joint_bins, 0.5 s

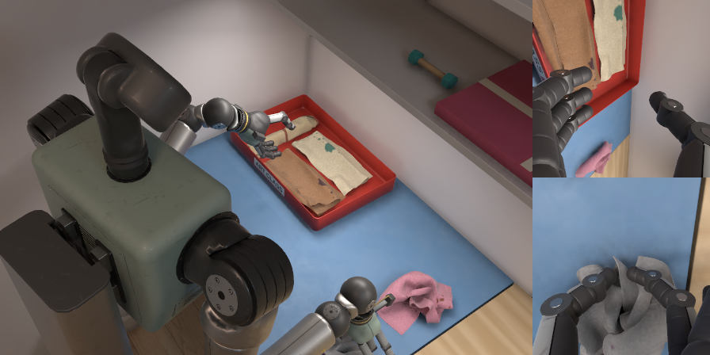R joints -18 0 6 115 -1 -88 96, 392 -281 32, 16 -4 -99, -19 -98 1, 10, tips 0 -14 145, 23 93 137, 0 13 147, -23 93 137. L joints 10 2 14 108 -58 -61 -150, 635 200 219, 72 -26 -65, 61 -22 76, 59, tips 0 39 145, 23 -37 147, 0 -38 147, -23 -38 147. Torso joints 870. Base. Camera -284 -606 1349, 50 47 -73, 69 -73 1

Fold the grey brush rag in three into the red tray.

128 128 129 124 128 132 127 20 128 128 128 128 128 128 128 128 128 128 128 128 128 128 128 128 128 128 128 121 128 128 128 128 128 128 128 128 128 128 128 128 128 128 128 128
